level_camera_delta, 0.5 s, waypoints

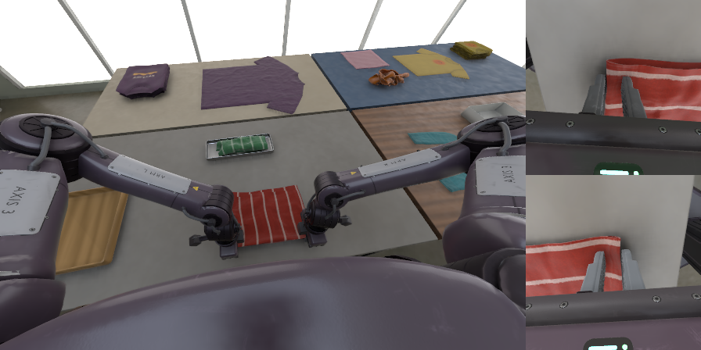R 156 643 170, 0 100 0, 13 0 -99, 20. L -103 644 136, 0 100 0, -13 0 99, 20. Base. Head -8 56. Camera 1462, 0 83 56, 100 0 0

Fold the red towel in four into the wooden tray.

R500500500500500500500 L504485476 B500500500
